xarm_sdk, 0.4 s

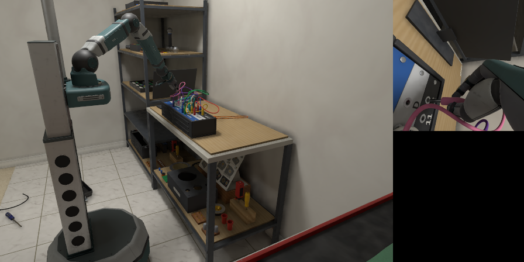R 656 336 952, 51 -19 -84, 43 90 6, 0, tips 14 36 124, 16 59 125, 7 45 62. Base. Camera 2 -1338 1339, 40 85 -35, 91 -42 0
arm.set_servo_cartesian([656.2, 336.3, 951.5, 175.9, 32.9, 152.4])
arm.set_gripper_position(2)
arm.move_thumb(14.4, 36.4, 123.8)
arm.move_index(16.0, 58.6, 125.2)
arm.move_middle(6.8, 44.7, 62.4)
base.move(0.0, 0.0, 0.0)

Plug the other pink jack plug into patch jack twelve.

arm.set_servo_cartesian([656.9, 336.5, 939.5, 175.9, 32.7, 152.2])
arm.set_gripper_position(0)
arm.move_thumb(18.0, 57.3, 115.3)
arm.move_index(20.3, 36.0, 115.4)
arm.move_middle(6.8, 44.7, 62.3)
base.move(-0.2, 0.0, 0.0)
